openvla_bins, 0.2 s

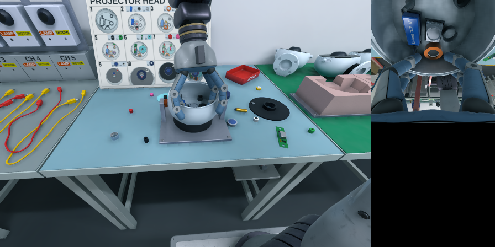R 32 -34 368, 10 95 30, 98 -15 16, 45, tips 19 -31 146, 18 30 148, -18 46 147, -18 -46 147. Base. Head -4 43. Camera 1071, 0 -73 -68

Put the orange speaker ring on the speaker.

128 128 128 128 128 128 72 128 135 128 128 128 128 128 128 128 128 128 128 128 128 128 128 128
